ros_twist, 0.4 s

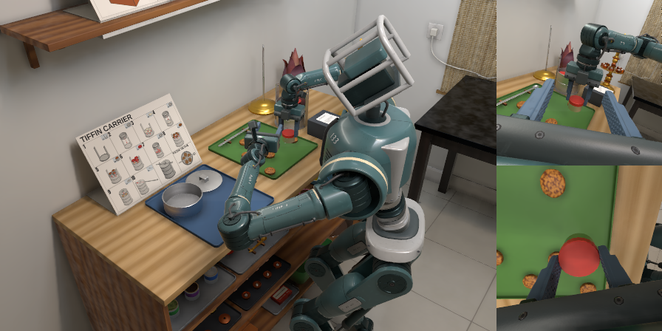R 348 -350 111, 0 0 -100, -98 18 0, 52. L 369 -137 249, 2 -100 1, -100 -2 1, 68. Base. Camera -2 1194 1050, 26 -78 -57, -95 -30 -3

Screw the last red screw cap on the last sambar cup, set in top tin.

right_twist: {linear: {x: 0.013, y: 0.032, z: 0.113}, angular: {x: 0.00, y: 0.00, z: 1.22}}
right_gripper: {position: 0.043}
left_twist: {linear: {x: 0.002, y: -0.006, z: 0.000}, angular: {x: 0.00, y: 0.00, z: 0.00}}
left_gripper: {position: 0.068}
cmd_vel: {linear: {x: 0.000, y: 0.000}, angular: {z: 0.000}}
